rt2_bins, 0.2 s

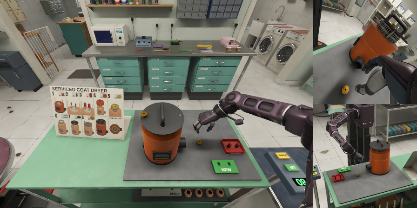R 491 -268 145, -1 0 -100, 4 100 0, 38, tips 13 14 105, 20 64 105, 5 65 105, -8 34 56, -18 32 50. Base. Camera 135 -10 652, 75 -6 -66, -8 -100 0

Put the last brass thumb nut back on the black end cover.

0 131 124 94 127 128 142 135 128 128 128 128 128 128 128 128 128 128 128 128 128 128 128 128 128 128
